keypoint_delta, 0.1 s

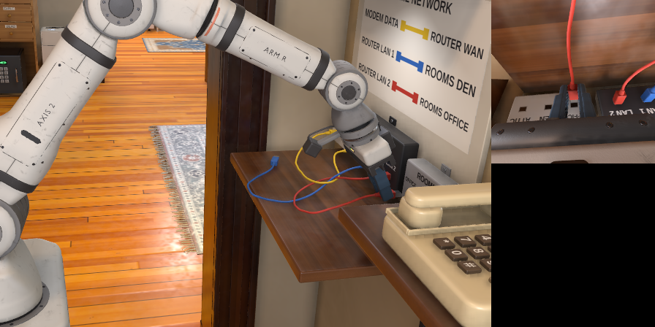R 271 441 979, 45 88 12, -24 -1 97, 14. Camera 1370, 2 38 93, 100 -5 0

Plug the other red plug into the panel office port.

R506499500495501513501501486
